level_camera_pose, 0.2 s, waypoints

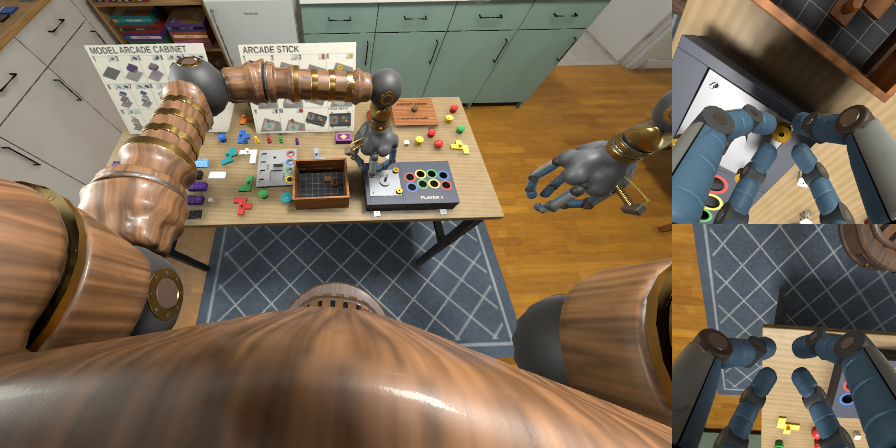R 561 525 312, 0 100 0, -77 0 63, 30, tips 0 -25 178, 25 0 179, 0 25 179, -24 0 178. L 125 641 514, 3 100 -3, -99 3 13, 30, tips 0 25 179, 25 0 178, 0 -24 178, -25 0 178. Base. Camera 1524, 0 91 41, 100 0 0
R640631328500600500423500563030t500500500i500500500m500500500r500500500 L531660378503600497401503513030t500500500i500500500m500500500r500500500 B500500500

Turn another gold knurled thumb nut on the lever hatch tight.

L531660378503600497404502473030t500499499
